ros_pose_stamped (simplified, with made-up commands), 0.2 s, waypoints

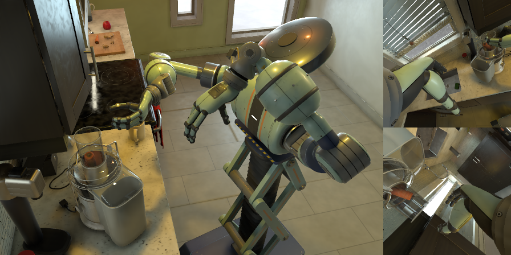R 606 -120 1334, 98 -20 1, 20 97 -14, 62, tips 15 8 124, 21 85 126, 4 85 125, -13 85 122. L 432 179 1448, 0 0 -100, -100 0 0, 96, tips 15 12 123, 21 -106 124, 4 -106 125, -13 -107 122. Camera 793 770 2025, -36 -68 -64, -89 46 1
right_pose: {position: {x: 0.6056, y: -0.1200, z: 1.3339}, orientation: {x: 0.019, y: 0.704, z: -0.121, w: 0.699}}
right_gripper: {position: 0.0621}
right_thumb: {thumb_x: 0.0148, thumb_y: 0.0083, thumb_z: 0.1243}
right_index: {index_x: 0.0209, index_y: 0.0855, index_z: 0.1257}
right_middle: {middle_x: 0.0041, middle_y: 0.0853, middle_z: 0.1253}
right_ring: {ring_x: -0.0129, ring_y: 0.0854, ring_z: 0.1220}
left_pose: {position: {x: 0.4317, y: 0.1789, z: 1.4478}, orientation: {x: -0.708, y: 0.707, z: 0.001, w: 0.001}}
left_gripper: {position: 0.0960}
left_thumb: {thumb_x: 0.0150, thumb_y: 0.0120, thumb_z: 0.1231}
left_index: {index_x: 0.0211, index_y: -0.1056, index_z: 0.1242}
left_middle: {middle_x: 0.0040, middle_y: -0.1062, middle_z: 0.1253}
left_ring: {ring_x: -0.0125, ring_y: -0.1069, ring_z: 0.1215}

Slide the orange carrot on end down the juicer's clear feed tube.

finished: true
